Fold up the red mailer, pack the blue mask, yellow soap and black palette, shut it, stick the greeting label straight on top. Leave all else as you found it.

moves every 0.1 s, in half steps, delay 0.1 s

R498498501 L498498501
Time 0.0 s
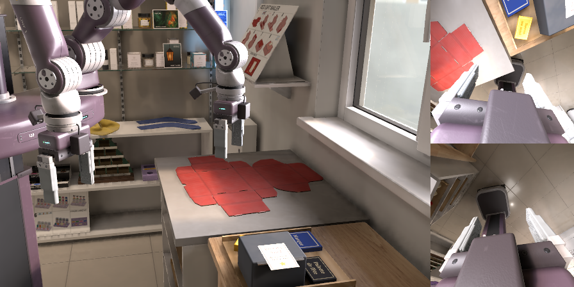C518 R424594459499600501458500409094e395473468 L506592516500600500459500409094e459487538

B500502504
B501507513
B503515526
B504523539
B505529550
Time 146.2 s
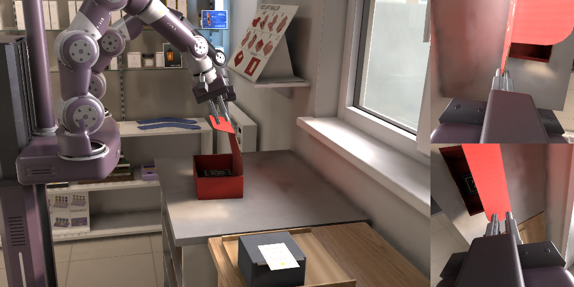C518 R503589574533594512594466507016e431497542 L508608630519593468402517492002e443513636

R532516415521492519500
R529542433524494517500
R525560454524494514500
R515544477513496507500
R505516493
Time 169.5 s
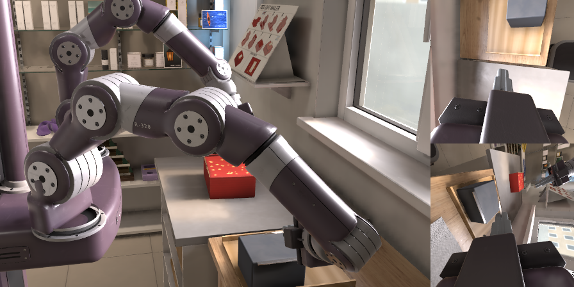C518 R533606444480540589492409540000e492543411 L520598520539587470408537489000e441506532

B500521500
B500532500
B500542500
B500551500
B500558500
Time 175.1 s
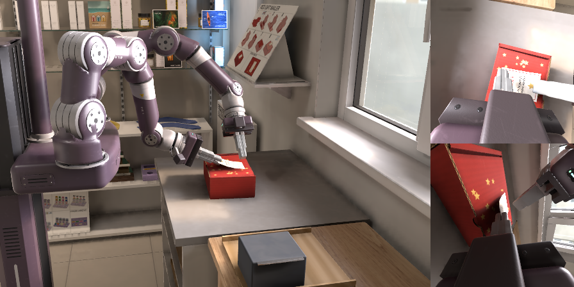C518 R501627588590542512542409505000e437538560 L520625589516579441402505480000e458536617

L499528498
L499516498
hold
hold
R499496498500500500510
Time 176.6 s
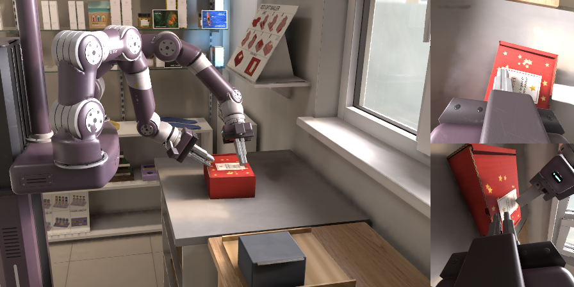C518 R494627587581558511557418507009e435529557 L520628589517578440402506480000e459538618

hold
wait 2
R502500499
R503500497
hold
hold
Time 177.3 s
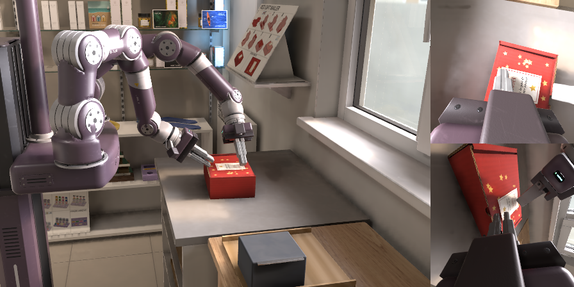C518 R494627587580558511558419507009e435529557 L520628589517578440402506480000e459538617

hold
R508492504498470501503
R513484507498440501491
R512486503497430503500
R512490503497432503500
R522496505497434503500
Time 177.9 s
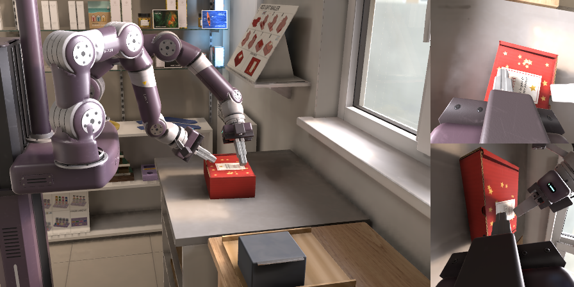C518 R496624589572559537553420527000e437526546 L520628589517578440402506480000e459538618

R538500506497438503500e561502464 Le503510497
R551510503497460503500
R559520504498484501500
R545528502
R521530501
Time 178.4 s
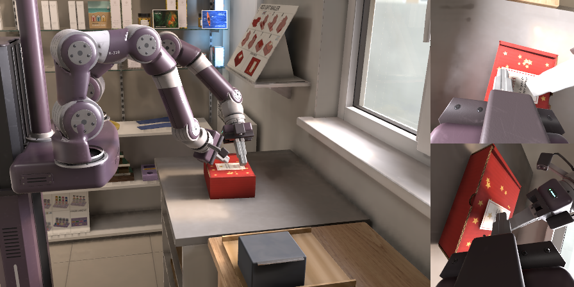C518 R507626591549561562538421548000e451529538 L520628589517578440402506480000e459538618

R506520501
R502510499
R502508499
hold
hold
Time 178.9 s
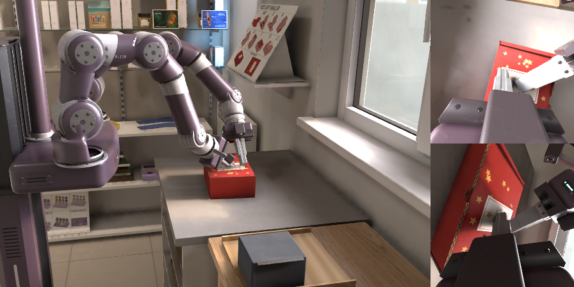C518 R509629591549561562537420548000e454532539 L520628589517578440402506480000e459538617

R490506498
R476506496
R462508494
R459508494
R461508496
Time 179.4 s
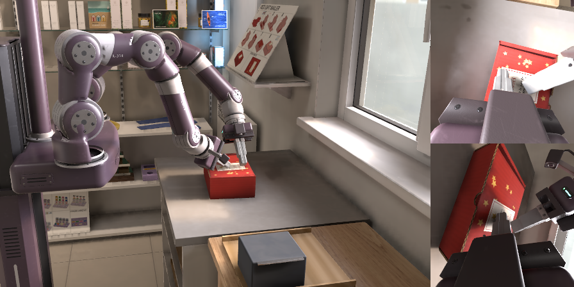C518 R504629590550560562537420548000e451531539 L520628589517578440402506480000e459538617

R461508496
R472510497 L488512497
R486510498 L473508496
L462506494
L457506494
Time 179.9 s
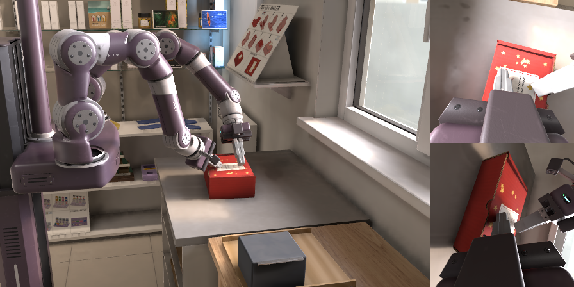C518 R499630590551560562537420547000e448531539 L518628588517578440402506480000e457536617

L468506495
hold
hold
hold
R494496499 L496492498
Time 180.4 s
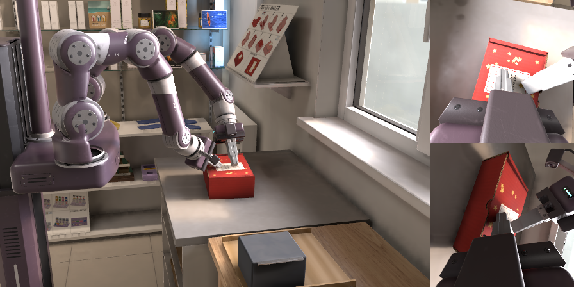C518 R499630590550560562537420548000e448530539 L513628588517578440402506480000e455534617

R496480495 L494476502
R502460470 L491456528
R508448443498500501539 L483448555500500500540
R513448430498504501500 L477448567504500499500
R518456427498508501540 L474454573510500497539
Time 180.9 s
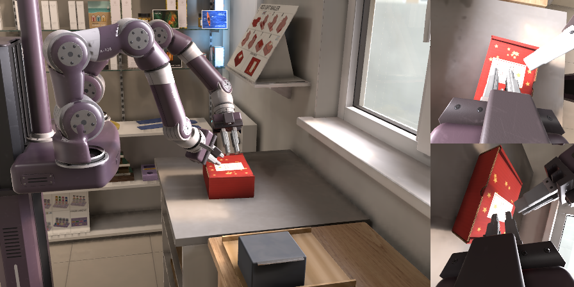C518 R500620580550562561539421548039e445521531 L510618598517579441402506480040e449526621

R521462424498514501518 L469460576515500496500
R521466421498518501520 L463464576519498495518
R522466418498520501500 L462466574521498494500
R522466418498522501519 L462466574522498492519
R523466420497522503500 L462466577522498492500
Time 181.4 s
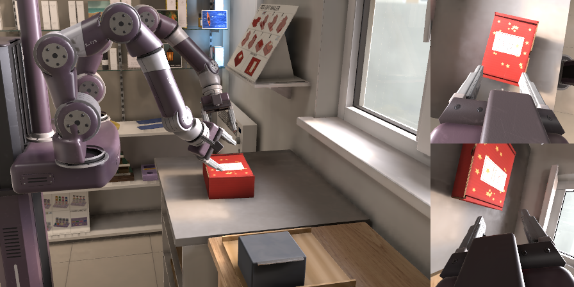C518 R506611561557563553546422543090e441514523 L503609616523585453403515480090e439518625

R522470426497520503500 L464470573521498494500
R514480453 L478482546
R506492482 L493494516506500501500
R502500496
R499500498500502500500
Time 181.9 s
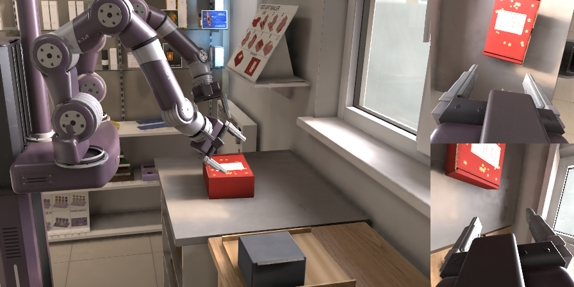C518 R510606549561564546551423539094e438509519 L497604628527589464404521481094e431512626

R497498500 L497498500
hold
hold
hold
hold
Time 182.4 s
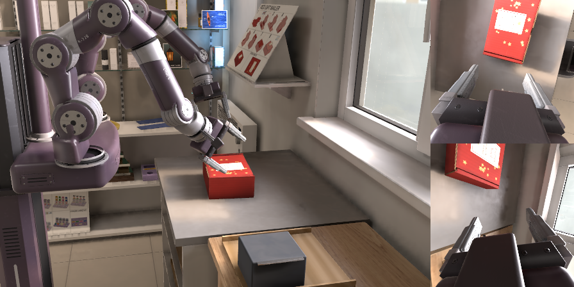C518 R509606549561564546552423538094e438509519 L497604628527589464404521481094e431512626

R497498500 L499498498
hold
hold
hold
hold
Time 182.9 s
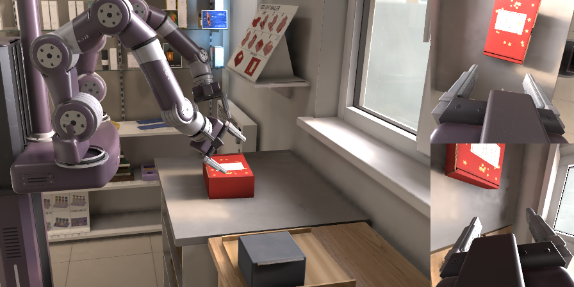C518 R509606549561564546552423538094e437509519 L497604628527589464404521481094e431512626

done
